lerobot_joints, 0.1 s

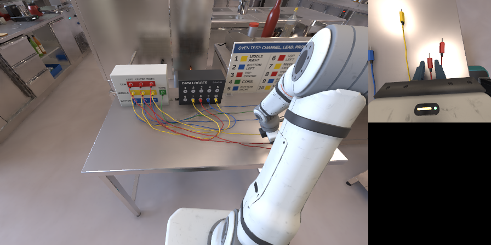R joints 19 20 125 -54 35 114, 458 -247 19, 3 -51 -86, -100 -4 -1, 24. Torso joints 438. Base. Head 3 46. Camera 4 154 591, 70 4 -72, 5 -100 0
{"j1.pos": 19.0, "j2.pos": 19.5, "j3.pos": 125.3, "j4.pos": -54.2, "j5.pos": 35.2, "j6.pos": 114.0, "grip.pos": 22, "t1.pos": 437.8, "forward.pos": 0.0, "left.pos": 0.0, "turn_left.pos": 0.0, "pan.pos": 3.1, "tilt.pos": 45.7}

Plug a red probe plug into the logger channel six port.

{"j1.pos": 19.2, "j2.pos": 20.0, "j3.pos": 125.3, "j4.pos": -54.7, "j5.pos": 34.8, "j6.pos": 114.5, "grip.pos": 22, "t1.pos": 437.8, "forward.pos": 0.1, "left.pos": 0.0, "turn_left.pos": 0.0, "pan.pos": 3.1, "tilt.pos": 45.7}
